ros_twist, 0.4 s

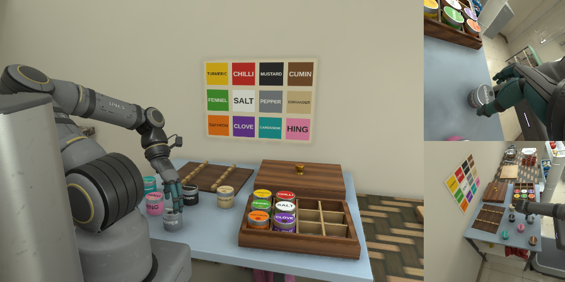R 335 11 74, 0 0 -100, -72 -70 0, 68, tips 12 -1 105, 17 79 106, 3 79 105. Base. Camera -365 -323 478, 91 29 -30, 29 -95 -3

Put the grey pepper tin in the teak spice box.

twist: {linear: {x: -0.004, y: 0.001, z: -0.065}, angular: {x: 0.00, y: 0.00, z: 0.02}}
gripper: {position: 0.046}
thumb: {thumb_x: 0.000, thumb_y: 0.031, thumb_z: 0.000}
index: {index_x: 0.000, index_y: -0.027, index_z: 0.000}
middle: {middle_x: 0.000, middle_y: -0.035, middle_z: 0.000}
cmd_vel: {linear: {x: 0.000, y: 0.000}, angular: {z: 0.000}}
